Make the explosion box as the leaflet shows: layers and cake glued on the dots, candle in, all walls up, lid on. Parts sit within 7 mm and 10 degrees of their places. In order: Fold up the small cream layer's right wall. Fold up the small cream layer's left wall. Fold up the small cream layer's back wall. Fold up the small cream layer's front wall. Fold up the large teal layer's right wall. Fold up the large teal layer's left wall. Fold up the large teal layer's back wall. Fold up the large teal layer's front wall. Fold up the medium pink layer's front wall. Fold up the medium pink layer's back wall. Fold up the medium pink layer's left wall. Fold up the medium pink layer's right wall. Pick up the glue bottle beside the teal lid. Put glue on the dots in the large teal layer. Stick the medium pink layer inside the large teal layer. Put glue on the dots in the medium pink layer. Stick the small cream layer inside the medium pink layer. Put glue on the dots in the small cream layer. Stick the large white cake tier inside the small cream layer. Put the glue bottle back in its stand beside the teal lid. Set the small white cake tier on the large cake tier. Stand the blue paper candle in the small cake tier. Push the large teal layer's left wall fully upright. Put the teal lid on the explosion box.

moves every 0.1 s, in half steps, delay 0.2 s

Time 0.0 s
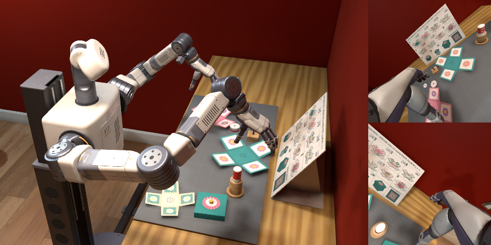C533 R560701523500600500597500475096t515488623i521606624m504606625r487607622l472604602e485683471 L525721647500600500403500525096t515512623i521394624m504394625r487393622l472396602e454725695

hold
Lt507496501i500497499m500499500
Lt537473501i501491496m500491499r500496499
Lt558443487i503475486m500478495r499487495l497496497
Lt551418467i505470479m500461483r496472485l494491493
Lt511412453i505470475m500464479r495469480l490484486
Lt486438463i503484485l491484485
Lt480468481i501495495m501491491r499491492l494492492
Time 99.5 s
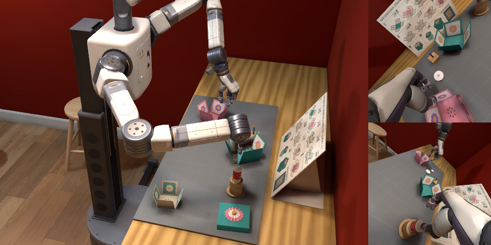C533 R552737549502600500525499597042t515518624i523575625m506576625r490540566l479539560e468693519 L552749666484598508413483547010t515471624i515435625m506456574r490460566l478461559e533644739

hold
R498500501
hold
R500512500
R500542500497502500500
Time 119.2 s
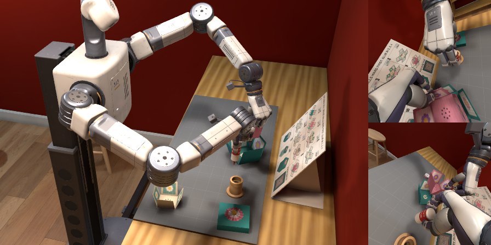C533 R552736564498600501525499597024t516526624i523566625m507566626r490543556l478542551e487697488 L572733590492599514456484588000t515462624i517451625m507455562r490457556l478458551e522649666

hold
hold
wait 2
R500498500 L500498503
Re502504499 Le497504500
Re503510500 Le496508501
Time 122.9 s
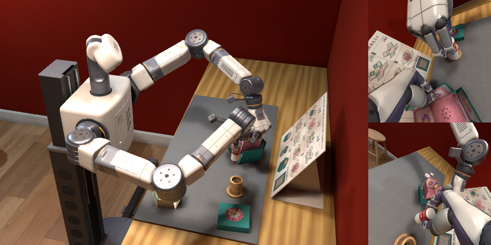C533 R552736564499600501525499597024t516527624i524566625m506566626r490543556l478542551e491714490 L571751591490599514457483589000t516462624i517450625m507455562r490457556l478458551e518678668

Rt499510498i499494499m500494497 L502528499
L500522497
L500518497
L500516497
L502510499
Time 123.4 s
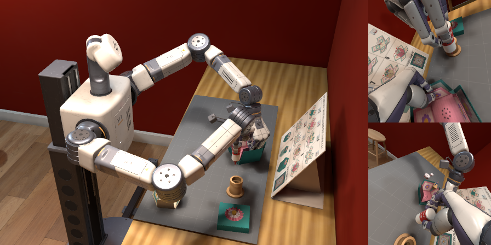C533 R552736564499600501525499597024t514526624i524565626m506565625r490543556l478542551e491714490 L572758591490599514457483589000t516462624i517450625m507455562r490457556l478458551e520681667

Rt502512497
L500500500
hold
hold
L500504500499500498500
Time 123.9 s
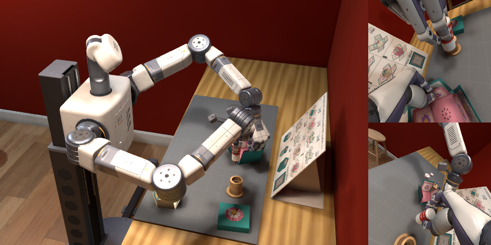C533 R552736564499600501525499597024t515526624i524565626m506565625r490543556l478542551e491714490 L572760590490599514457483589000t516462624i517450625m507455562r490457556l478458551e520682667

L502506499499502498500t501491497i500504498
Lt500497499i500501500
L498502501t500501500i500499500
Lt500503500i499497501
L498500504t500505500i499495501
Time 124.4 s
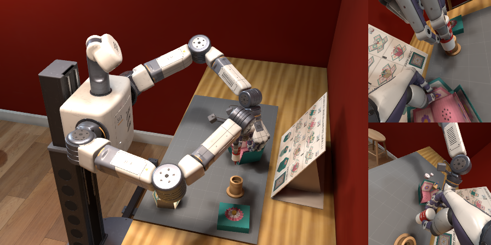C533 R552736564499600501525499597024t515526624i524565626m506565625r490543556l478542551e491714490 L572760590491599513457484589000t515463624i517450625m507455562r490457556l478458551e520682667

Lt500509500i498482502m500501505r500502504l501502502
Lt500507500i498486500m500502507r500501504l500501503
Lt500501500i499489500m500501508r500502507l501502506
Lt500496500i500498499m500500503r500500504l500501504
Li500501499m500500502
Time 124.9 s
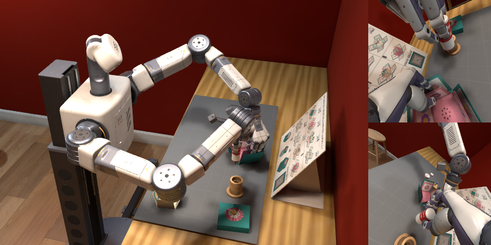C533 R552736564499600501525499597024t515526624i524565626m506565625r490543556l478542551e491714490 L572760591491599513457484589009t515471624i515438626m507457569r490459560l478460554e520682668

Lm500500502r500500502l500500502
Li500502499r500500502
Lm500500502r500500502
L502490499m500500502r500500502l501500501
L502472496
L502458493r500501501l500500501
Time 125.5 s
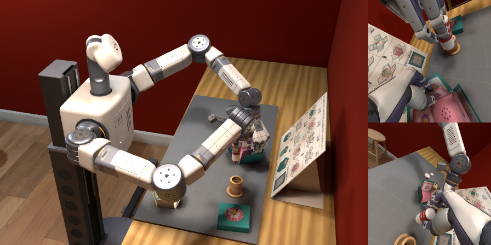C533 R552736564499600501525499597024t515526624i524565626m506565625r490543556l478542551e491714490 L572760591491599513457484589004t515467624i515439625m507457572r490459564l478461558e520682668

L502458493
L502468496
Lm500500501
hold
hold
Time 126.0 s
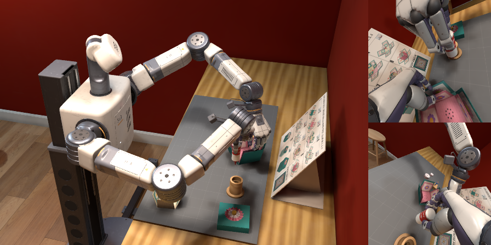C533 R552736564499600501525499597024t515526624i524565626m506565625r490543556l478542551e491714490 L572751589491599513457484589004t515467624i515439625m507457574r490460566l478461559e519679667

hold
hold
Rt502511497i498494498m500495498 L500498500
L500494500
Re499498498 L500488500e498492501
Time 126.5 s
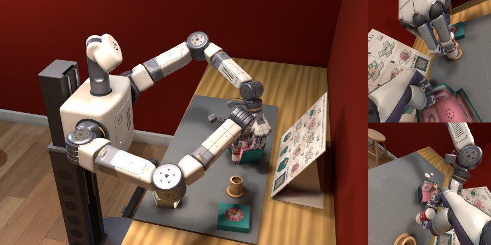C533 R552736564499600501525499597024t515526624i524565626m506565625r490543556l478542551e491714490 L572751590491599513457484589004t515467624i515439625m507457574r490460566l478461559e519679667

R500502500e499494498 L499484498e500484500
Re497490497 L500478500e500478500
Re496488495 L500474500e500472500
Re496486495 L500470500e500468500
Re496484495 L500466500e500464500
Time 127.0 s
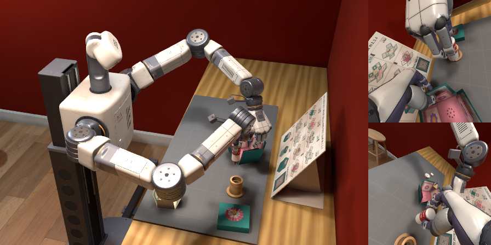C533 R552736564499600501525499597024t516526624i523565625m506565625r490543556l478542551e491713489 L572747589491599513457484589004t515467624i515439625m507457574r490460566l478461559e519675667

Re496482495 L500462500e500462500
Re495482497 L500458500e500460500
Re495482497 L500456500e500458500
Re495480497 L500456500e498456501
Re495480497 L500454500e498456501
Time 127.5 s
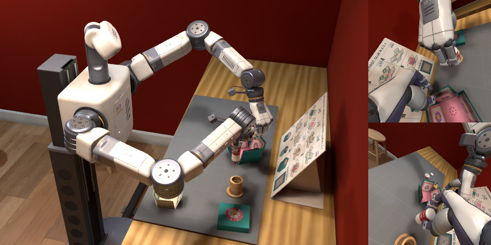C533 R552736564498600501525499597024t516526624i523565625m506565625r490543556l478542551e490708488 L572736589491599513457484589004t515467624i515439625m507457574r490460566l478461559e519664667

Re495480497 L500454500e498456501
Re496480498 L500456500e500458500
Re494480500 L500456500e500458500
Re494478500 L500458500e500458500
Rt500511498m501496499e494478500 L500462500e500458500
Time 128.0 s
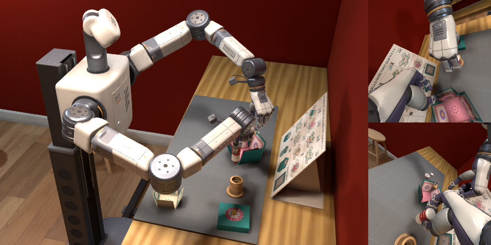C533 R552736564498600501525499597024t516526624i523565625m506565625r490543556l478542551e489703488 L572725589491599513457484589004t515467624i515439625m507457574r490460566l478461559e519653667

R500498500e494478500 L500468500e502462499
Re496482501 L500472500e502466499
Re496486501 L500476500e500474500
Re497490500 L500482500e500480500
R500498500 L500486500e500486500
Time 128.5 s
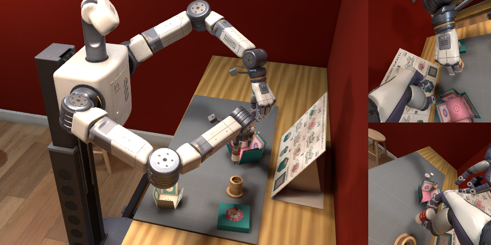C533 R552736564499600501525499597024t515526624i523565625m507566625r490543556l478542551e487698488 L572716589491599513457484589004t515467624i515439625m507457574r490460566l478461559e519644667

L500492500
hold
hold
L500498503
L502494511
L505488527503496497500
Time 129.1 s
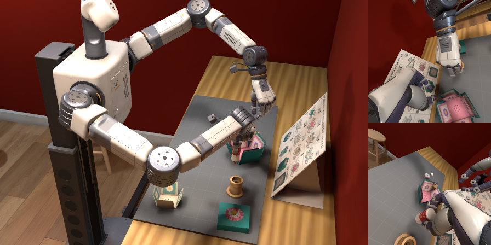C533 R552736564498600501525499597024t515526624i523565625m507566625r490543556l478542551e487697488 L572715589491599513457484589004t515467624i515439625m507457574r490460566l478461559e519642667

L511480549505494496500
L515470572508492493500
L516464595508490493500
L515458614509488492500
L508456628510486494500
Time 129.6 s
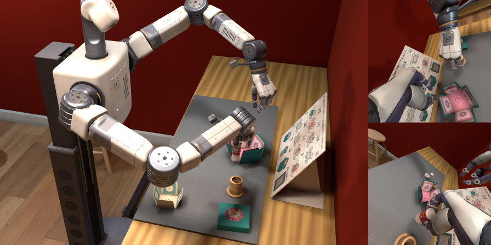C533 R552736564499600501525499597024t515526624i523565625m507566625r490543556l478542551e487697488 L575710601494598517453482586004t515467624i515439625m507457574r490460566l478461559e514640676

L501456642510482494500
L488460651510482494500e430494582
L476466656509482495500e422504584
L464476651507482499500
L454488646504482502500
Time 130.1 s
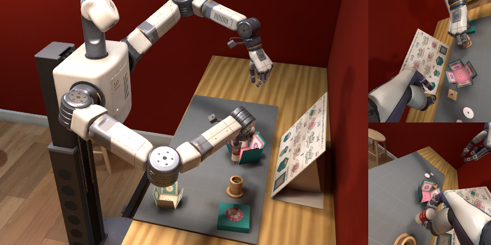C533 R552736564499600501525499597024t515526624i523565625m507566625r490543556l478542551e487697488 L575699637497597524440479577004t515467624i515439625m507457574r490460566l478461559e497638697

L447504631500484503500
L441520612498486504500e424574571
L440534589495490507500e434582558
L442542561494494508500e446592544
Rt502512497i500495498m499495498 L446552536491500508500e459608533
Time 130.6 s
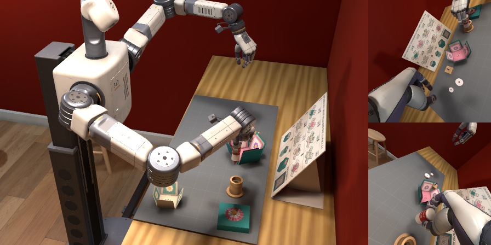C533 R552736564499600501525499597024t515526624i523565625m507566625r490543556l478542551e487697488 L562700671493597523430479568004t515467624i515439625m507457574r490460566l478461559e477655716

L453556509490504506500
Re499498498 L461556486490508506500e487612506
L470552465488512505500e502606493
L480542446490518504500e514602483
L485534434491520502500e526596472
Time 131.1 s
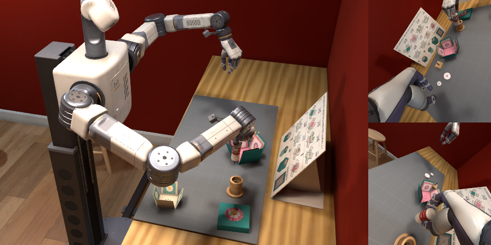C533 R552736564499600501525499597024t516526624i524566625m506565625r490543556l478542551e487697488 L550713675488598514433481571004t515467624i515439625m507457574r490460566l478461559e471685721

L491524428493520498500e534584466
L494516426495520497500e540574460
L497508429495520497500e541562459
L498500433496518495500e540552457
L499498440496516495500e535542461
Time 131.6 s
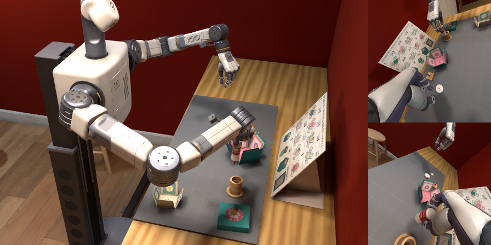C533 R552736564498600501525499597024t516526624i524566625m506565625r490543556l478542551e487697488 L547720657491599509446487583004t515467624i515439625m507457574r490460566l478461559e480705712

L498496449498514494500e529532467
L498496462499512496500e525522473
L499496474e517514483
L499498487499504498500
hold
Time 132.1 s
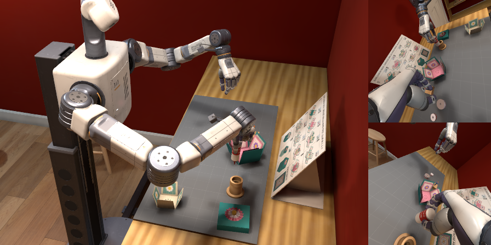C533 R552736564498600501525499597024t516526624i524566625m506565625r490543556l478542551e487697488 L547719644496600508457491590004t515467624i515439625m507457574r490460566l478461559e487713704

hold
hold
R508494525500512500500
R519490552500524500500t500511497i499494499
R527484574500528500500
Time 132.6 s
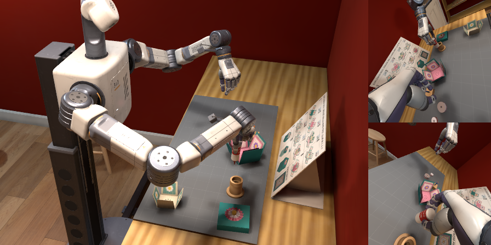C533 R552736564498600501526499597024t516526624i524566625m506565625r490543556l478542551e488696489 L547719643496600508458491590004t515467624i515439625m507457574r490460566l478461559e487713703

R532482586500528500500 L501500502
R533482590500530500500
R533484590500530497500
R535486589500530497500e530476577
R534488587502530499500e526474578
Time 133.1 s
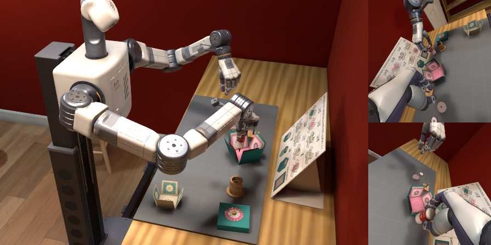C533 R560732585498600502549500587024t515526624i524565625m506566625r490543556l478542551e496693504 L547719643496600508458491590004t515467624i515439625m507457574r490460566l478461559e487713703

R527496574500528500500e518480569
R520506557499526498500e512482553
R511506531500518497500e507486526
hold
hold
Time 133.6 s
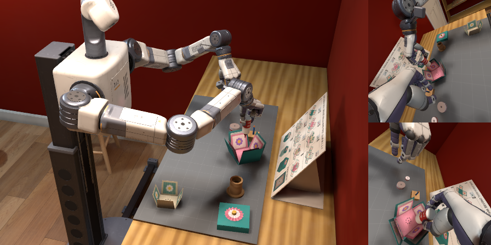C533 R567731603499600502569499572024t515526624i524565625m506566625r490543556l478542551e501687520 L547719643496600508458491590004t515467624i515439625m507457574r490460566l478461559e487713703

R500500497
hold
hold
R505512512497500500500e502490514
R507528520e505488527
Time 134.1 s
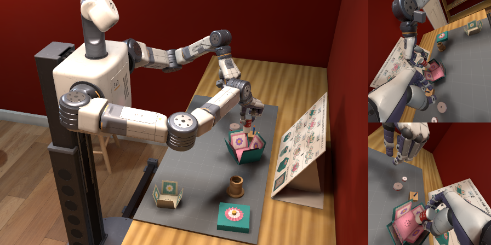C533 R567731604500600502570498571024t515526624i524565625m506566625r490543556l478542551e500687520 L547719643496600508458491590004t515467624i515439625m507457574r490460566l478461559e487713703

R506562519e501512526
R505588509e496536517
R500584503e495542512
R500562500
R500540500
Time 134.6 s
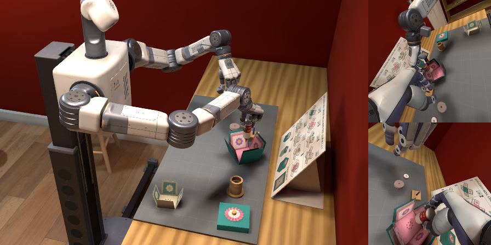C533 R568745607500600501570500571024t515526624i524565625m506566625r490543556l478542551e500691525 L547719643496600508458491590004t515467624i515439625m507457574r490460566l478461559e487713703

R498528501e494524505
R500518500e495520504
R500512500 L500500500
R500506500
R497502500
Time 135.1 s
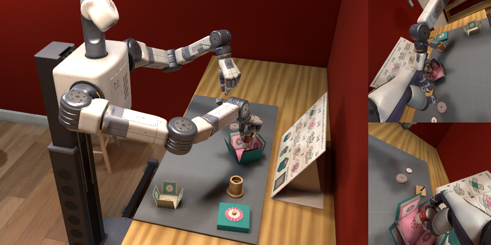C533 R568754607500600501570499571024t515526624i524565625m506566625r490543556l478542551e499697526 L547719643496600508458491590004t515467624i515439625m507457574r490460566l478461559e487713703

R490500501
R484500500
R480500496
R482500489
R490500482
